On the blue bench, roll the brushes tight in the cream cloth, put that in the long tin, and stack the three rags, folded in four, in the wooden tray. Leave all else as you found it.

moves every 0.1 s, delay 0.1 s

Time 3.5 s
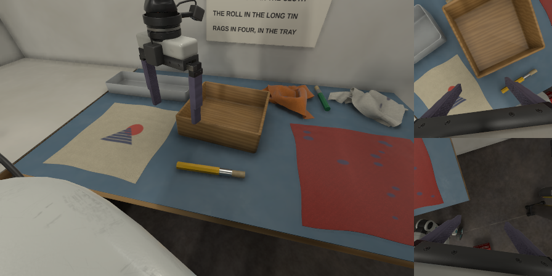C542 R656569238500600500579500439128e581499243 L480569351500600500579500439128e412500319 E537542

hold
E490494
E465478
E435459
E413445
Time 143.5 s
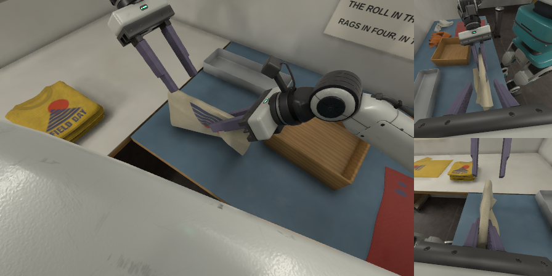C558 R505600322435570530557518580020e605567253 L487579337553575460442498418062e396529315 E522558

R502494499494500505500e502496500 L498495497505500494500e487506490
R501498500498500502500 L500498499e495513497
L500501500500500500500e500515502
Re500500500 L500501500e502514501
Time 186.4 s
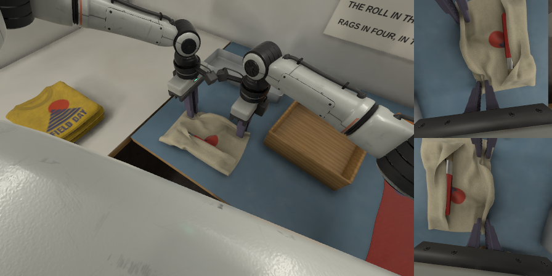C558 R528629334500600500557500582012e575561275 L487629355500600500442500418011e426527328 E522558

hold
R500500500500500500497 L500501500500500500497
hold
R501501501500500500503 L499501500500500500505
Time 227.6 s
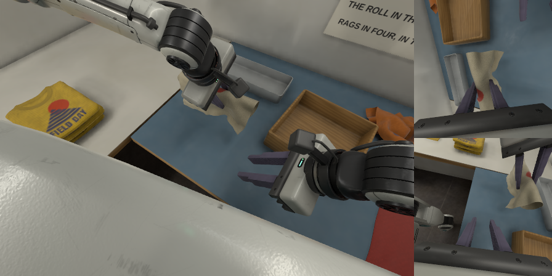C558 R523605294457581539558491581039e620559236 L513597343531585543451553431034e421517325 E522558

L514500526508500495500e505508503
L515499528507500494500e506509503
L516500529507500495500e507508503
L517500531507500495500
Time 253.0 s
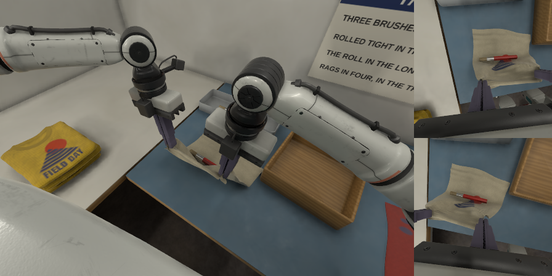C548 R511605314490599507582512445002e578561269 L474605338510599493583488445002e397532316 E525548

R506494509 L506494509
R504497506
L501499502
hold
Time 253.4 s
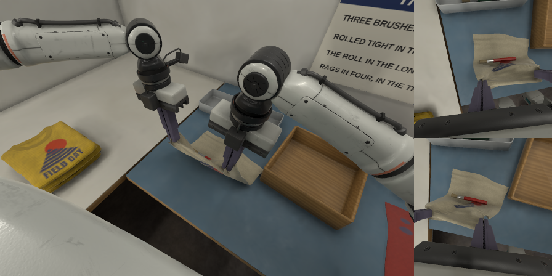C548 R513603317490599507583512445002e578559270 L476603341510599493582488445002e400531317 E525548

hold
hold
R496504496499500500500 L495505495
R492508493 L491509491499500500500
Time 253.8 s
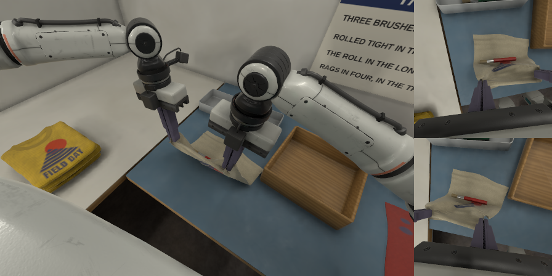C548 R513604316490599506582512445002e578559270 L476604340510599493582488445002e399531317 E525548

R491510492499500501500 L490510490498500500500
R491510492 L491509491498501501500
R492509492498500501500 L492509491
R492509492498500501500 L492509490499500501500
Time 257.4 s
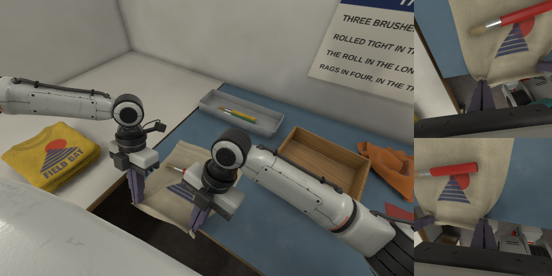C548 R491630288470593478580511441002e572581261 L450630306491593464585489448002e390540310 E525548

R498502497 L498501497498500501500
hold
L500500500
hold
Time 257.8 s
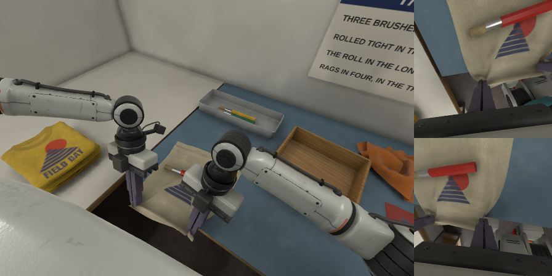C548 R490630287469592476580512441002e572582261 L449631305489592462585489449002e390540310 E525548

R500500500500500500510 L500500500500500500509
R500500500500500500509
hold
hold
hold
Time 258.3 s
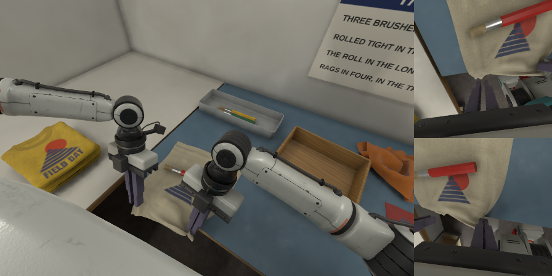C548 R490630287469592476580512441011e572582261 L449631305489592462585489449011e390540310 E525548

hold
R500500500500500500511 L500500500500501500512
hold
hold
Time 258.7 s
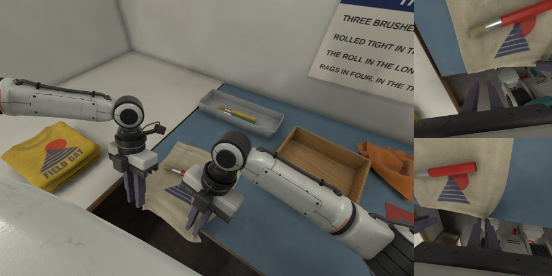C548 R490630287469592476580512441011e572582261 L449631305489592462585489448023e390540310 E525548

hold
hold
hold
R500500500500500500512 L500500500500499500511
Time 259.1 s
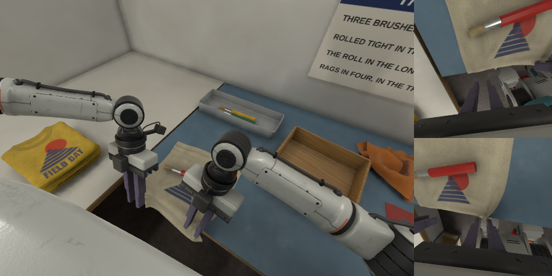C548 R490630287469592476580512441022e572582261 L449631305489592462585489448023e390540310 E525548

hold
hold
hold
hold
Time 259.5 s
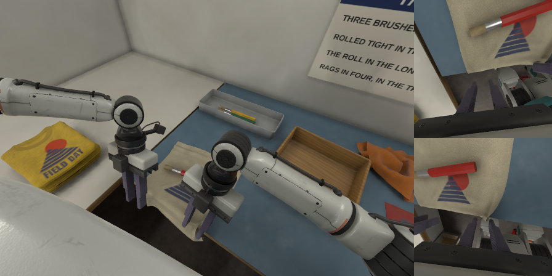C548 R490630287469592476580512441034e572582261 L449631305489592462585489449034e390540310 E525548

hold
hold
hold
hold
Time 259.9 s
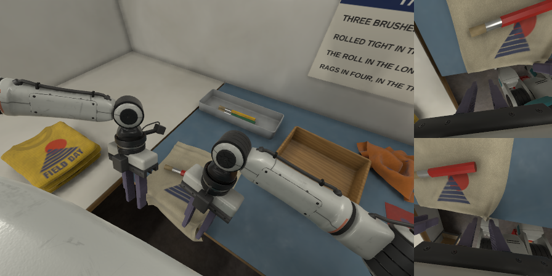C548 R490630287469592476580512441034e572582261 L449631305489592462585489449034e390540310 E525548

hold
hold
hold
hold
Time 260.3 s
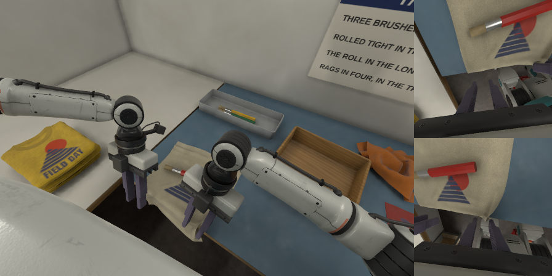C548 R490630287469592476580512441034e572582261 L449631305489592462585489449034e390540310 E525548

R501491499501500500500 L500491500501500499500
R503483499503501500500 L500483502502500499500
R505480499504501500500 L499480503503500499500
R506482499503501500500 L500481503503500498503
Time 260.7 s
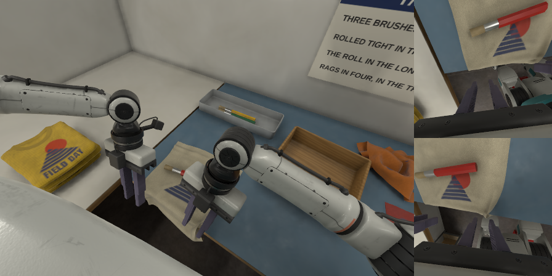C548 R491626286469593480579514440034e573581261 L449626306491593464585489448034e388539308 E525548

R507484499503501500500 L500484504502501498500
R507486499504500500500 L500486505502501498504
R508488499504500500500 L501488506503500498500
R509489499503500499500 L501489507503501498500
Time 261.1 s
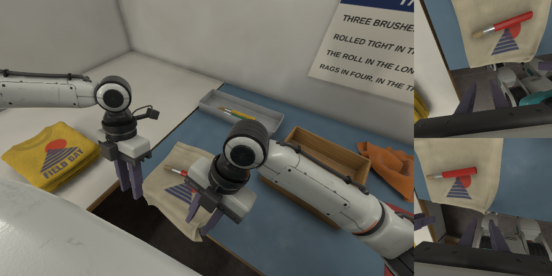C548 R494619286468594485579517441034e577579261 L449619308494595468584488447038e385538305 E525548

R510490499503499499500 L502490508502502498500
R511491500504498500500 L503490510502503497504
R512492500505498500500 L504490512503504497500
R513492500505498499503 L505491513503505497500
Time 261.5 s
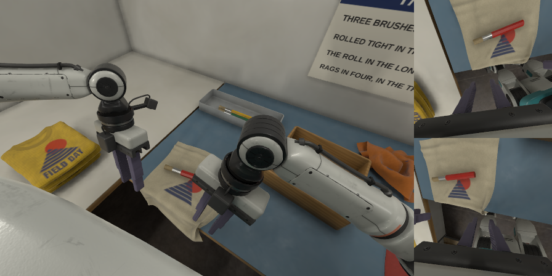C548 R499614286469595491580520443034e581577260 L450614312496596472582487444042e384537303 E525548

R514491500504497499500 L507491515503506496500
R515492500504496499500 L507491516503508495504
R516493500505495499500 L508492517503509495500e505494504
R518493501506495499500 L509492519503509495500
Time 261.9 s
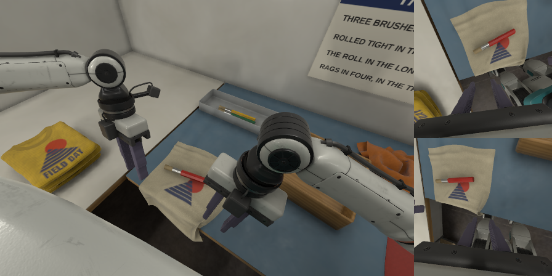C548 R506610286471596497583524450037e588574258 L454610319501597477573484433046e385535305 E525548

R519493501506495499500 L510492521503510495500
R519494501505494498500 L510494521503511495504
R520495501505493498500 L511494523504512495500
R521495501506493498500 L511495524504512495500
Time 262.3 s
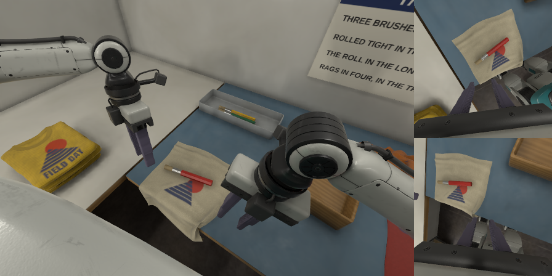C548 R514608286473596502587525459037e593572255 L458607328504598481561482423050e387534307 E525548

R523495501506493498500 L512495525504513495500
R524496502506492498500 L513495527505514494504
R524497502506492497500 L514497528505515494500
R525497502506492497500 L515498529505515495500e512496510
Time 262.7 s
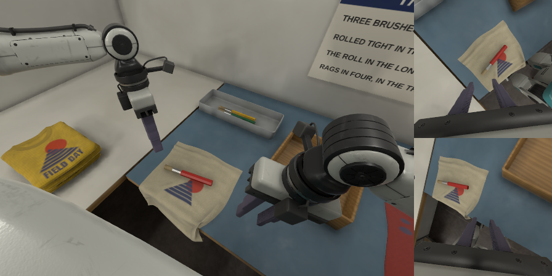C548 R524606287475596509592526472037e601570250 L464604339509598485542483411054e392533311 E525548

R527498502506491497500 L515498530506516495500e514497511
R526500501505491497500 L515498529506516495500e512498509
R515500501503495498500 L509500518504509496500
R504500501 L503500506501503499503
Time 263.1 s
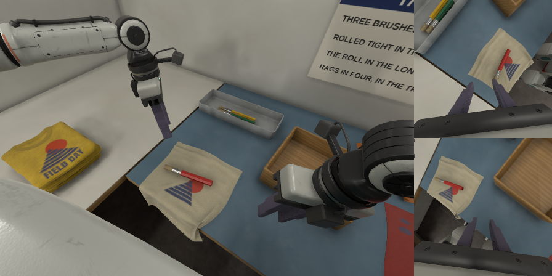C548 R535605287478597514596524486037e609568242 L470604352514599490519487403054e398533316 E525548

R500500500500500499500 L499500500500500500500
R500500500
hold
hold
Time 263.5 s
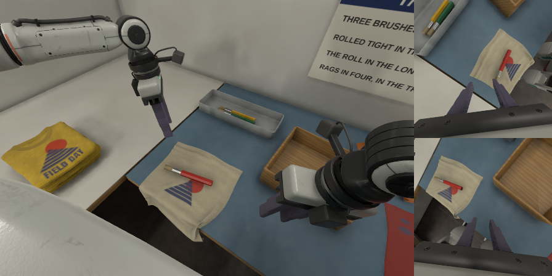C548 R535605287479597514596523486037e610567242 L470604352514598490518488402057e399533316 E525548

hold
R493501508504495498500 L502499502502503499500
R485501515507489497500 L503498505504507498500
R482502517508486496500 L503498506504508497500
R483502517508486496500 L504498506504507498500
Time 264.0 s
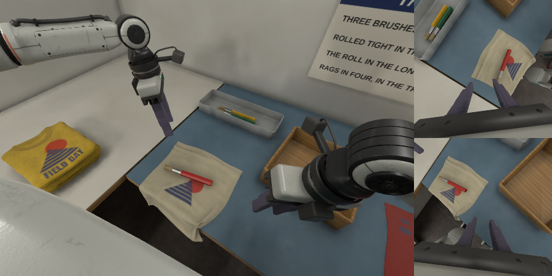C548 R531606292480596519598521498037e607567245 L471603353516598493511491401057e398533316 E525548

R484503517507487497500 L504497506504507498500
R484503516506487497500 L504497506504508498500
R484504516505487496500 L504498507504508498500
R483504516505487496500 L505499507504508498500
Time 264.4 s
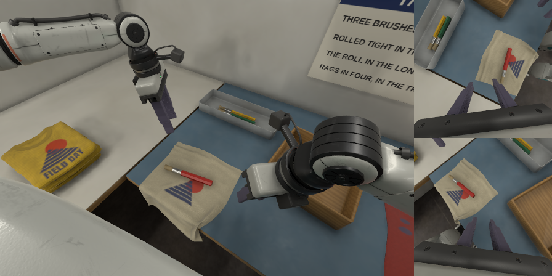C548 R524607299481595524597514521037e602567252 L473602356518598497499497400057e398533316 E525548

R483504516505487497500 L505499507504508498500
R484505514505486497500 L504498507503508499500
R484505514505486497500 L504499507503508499500
R484506514504487497500 L505500507503508499500
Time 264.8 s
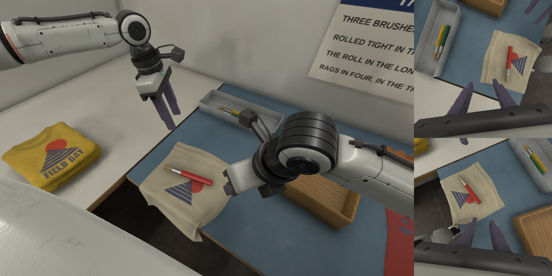C548 R516609306481594527591506542037e596566257 L475602359520598499487502401057e399533317 E525548

R483506514503487497500 L505500508504508499500
R483506514503486497500 L506499508504508499500
R483506514503485498500 L507499508503508499500
R482508514503485498500 L507500508503509499500
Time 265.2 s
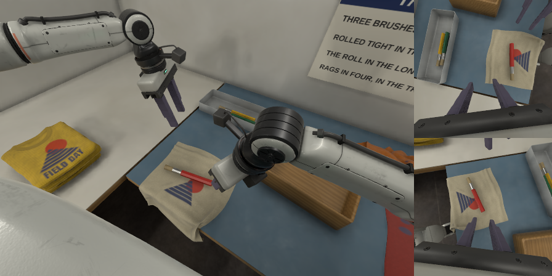C548 R509612312480594527580500560037e590564262 L478601363522598502475508404057e401533318 E525548

R481509515502484498500 L509500508503511500500
R480510515500482499500 L511500508504511500500e509496505
R480511514499482500500 L512500508504511500500
R481511514500483501500 L512500508504511500500
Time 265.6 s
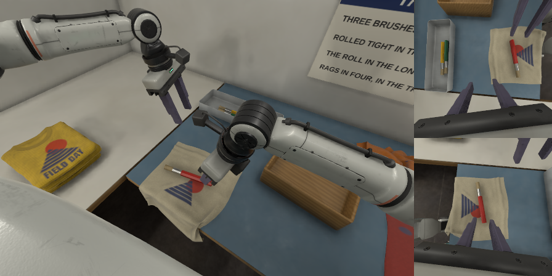C548 R500617319476594522561498579037e582564266 L482602366523597503459513410057e405533320 E525548

R483512513500485501500 L512500506503510500500
R485512511499487501500 L511500506503508499500
R489511508500491501500 L509500505502506499500
R493510505500494501500 L507500505501503500500
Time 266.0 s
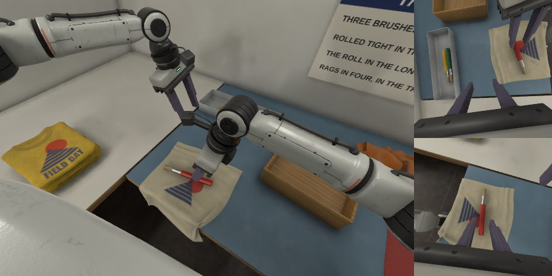C548 R493622324470594514543500590037e574564270 L487602369524597504447517417057e409533322 E525548

R496510502500497501500 L506500503
R499509501 L504500502
R499509501 L503500502
R500508500 L504500502
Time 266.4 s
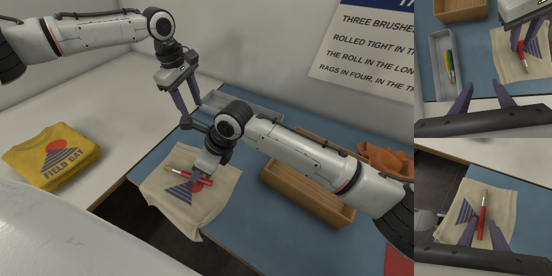C548 R492627326469594513539500592037e571567270 L489602371524597504445517418057e412533324 E525548

R500508500 L504500502
R500508500
R499507500 L501500501
R499506501
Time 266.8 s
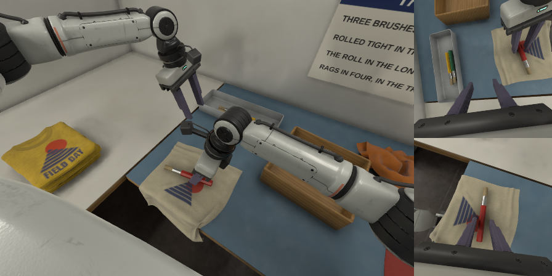C548 R491630325469594513539500592037e571568269 L490602371524597504445517418057e413533324 E525548

R500504500
L500500500500501500500
hold
hold
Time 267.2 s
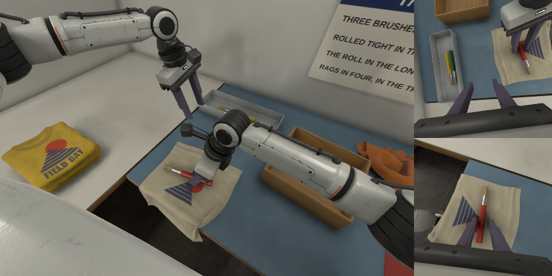C548 R491631325469594514539500592037e571569269 L491602371524597504445517418057e414533324 E525548

R500500500500500500497
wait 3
R500500500500500500497
R500500500500500500497
R500500500500500500497
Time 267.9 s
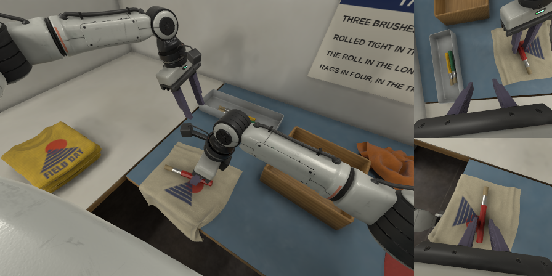C548 R491631325469594514539500592033e571569269 L491602371524597504445517418057e414533325 E525548

R500500500500500500497
R500500500500500500497
R500500500500500500497
R500500500500500500497
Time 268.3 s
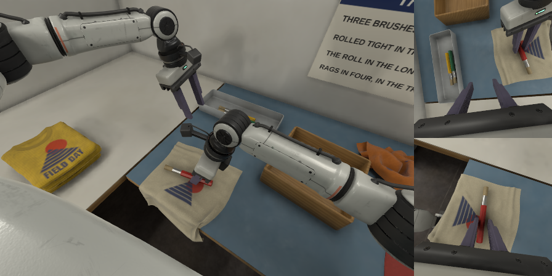C548 R491631325469594514539500592027e571569269 L491602371524597504445517418057e414533325 E525548

R500500500500500500497
R500500500500500500497
R500500500500500500497
R500500500500500500497
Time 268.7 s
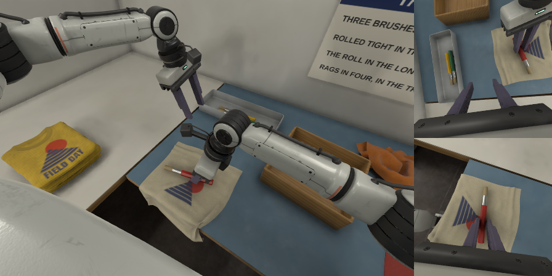C548 R491631325469594514539500592021e571569269 L491602371524597504445517418057e414533325 E525548

R500500500500500500497
R500500500500500500497
hold
R500500500500500500497
R500500500500500500497
R500500500500500500497
R500500500500500500497
R500500500500500500497
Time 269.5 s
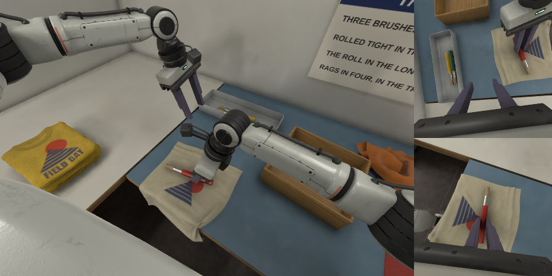C548 R491631325469594514539500592017e571569269 L491602371524597504445517418057e414533325 E525548

R500500500500500500497
R501498500500500500497
R501496501500500500497
R502496501500501500497
R502497501500502500497e503495502
R504498501500503500497
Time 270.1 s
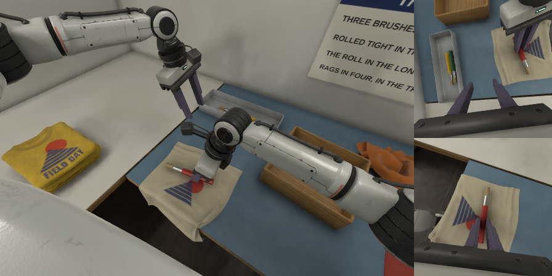C548 R492630326469594514540500592017e571568269 L491602371524597504445517418057e414533324 E525548

R506499501500505500497
R508499501500507500497
R508500502500508500497
R507500501500506500497
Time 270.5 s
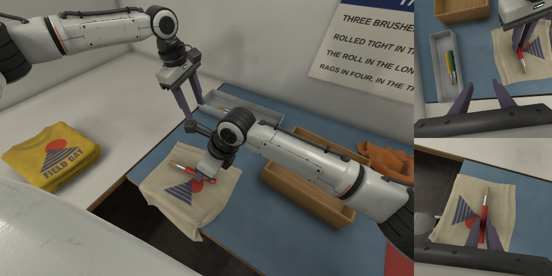C548 R494629326470594516547500588017e574567269 L491601371524597504445517418057e414533325 E525548

R506500501500504500497
R505501501
R502503500500501500500
R501504500
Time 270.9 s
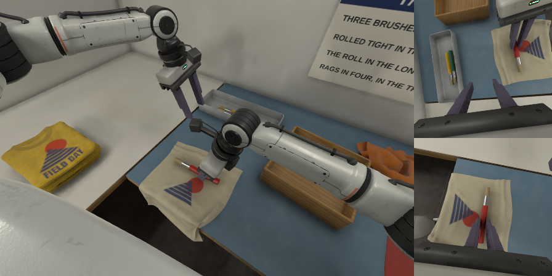C548 R497629327471594518553500585017e576568268 L491601371524597504445517418057e414533325 E525548

R501504500
R501503500500500500497
R500501500500500500497
R500500500500500500497
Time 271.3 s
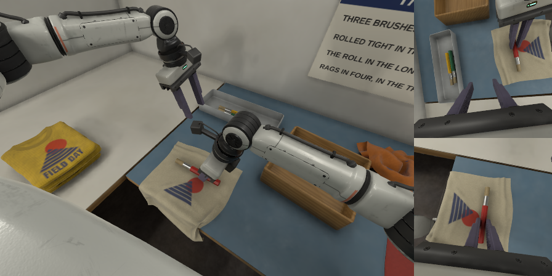C548 R497631327471594518553500585017e576568267 L491601371524597504445517418057e414533324 E525548

R500500500500500500497
R500500500500500500513
hold
hold
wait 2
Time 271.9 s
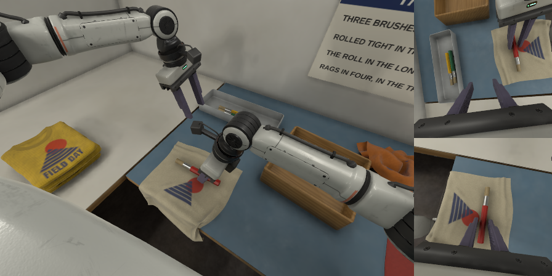C548 R498631327471594518553500585030e576568267 L491601371524597504445517418057e414533325 E525548

hold
R500493499
R501486499
R503485498
R504486497500500500503
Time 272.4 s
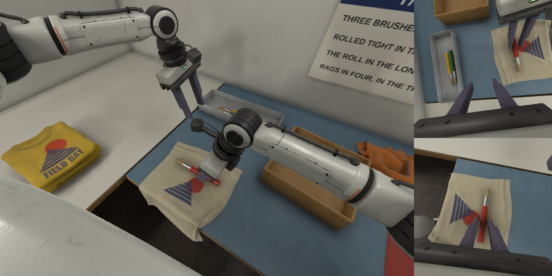C548 R498628326471594519553500585030e576567268 L491601371524597504445517418057e414533324 E525548

R505486497
R506487497
R506488495499501500500 L500500501500499500500
R508488494499502500500 L499500502500498501500
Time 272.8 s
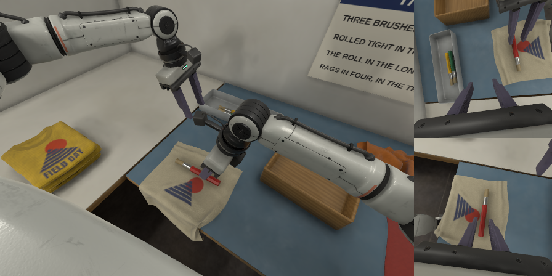C548 R500621325471594519553499585033e579565267 L491601371524597504445517418057e414533325 E525548

R510488492500503500500 L497500503499497502500
R512488489500504500500 L496500503499496502500
R515489486499506499503 L494501505498494502500
R517490485499508499500 L493501506498492503500
